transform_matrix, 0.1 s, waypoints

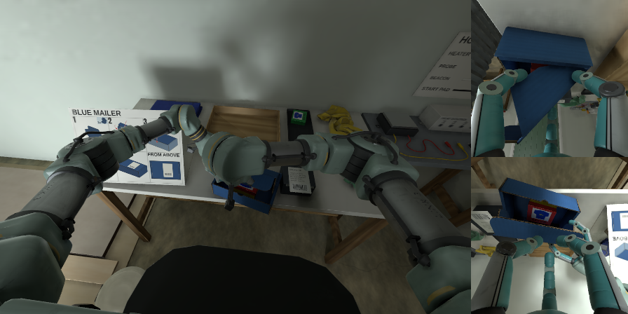R 461 47 217, 50 -1 -87, 43 87 24, 26, tips 0 -21 147, 18 10 147, -18 10 147. L 581 96 110, -7 -58 -81, 91 29 -29, 84, tips 0 49 148, 44 -23 148, -47 -21 148. Base. Head 6 48. Camera 106 10 690, 66 7 -75, 11 -99 0
right matrix: -0.750 0.434 0.499 0.461 0.499 0.867 -0.005 0.047 -0.435 0.245 -0.867 0.217; gripper: 0.026; thumb: 0.000 -0.021 0.147; index: 0.018 0.010 0.147; middle: -0.018 0.010 0.147
left matrix: -0.402 0.913 -0.072 0.581 0.763 0.290 -0.578 0.096 -0.507 -0.288 -0.813 0.110; gripper: 0.084; thumb: 0.000 0.049 0.148; index: 0.044 -0.023 0.148; middle: -0.047 -0.021 0.148
base: 0.000 0.000 0.000
head: 0.109 0.838

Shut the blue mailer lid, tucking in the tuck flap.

right matrix: -0.747 0.436 0.503 0.460 0.503 0.865 -0.003 0.047 -0.436 0.250 -0.865 0.217; gripper: 0.027; index: 0.018 0.011 0.147; middle: -0.018 0.011 0.147
left matrix: -0.391 0.916 -0.085 0.579 0.772 0.277 -0.572 0.097 -0.501 -0.289 -0.816 0.108; gripper: 0.023; thumb: 0.000 0.029 0.144; index: 0.014 -0.008 0.139; middle: -0.013 -0.008 0.139
head: 0.107 0.838
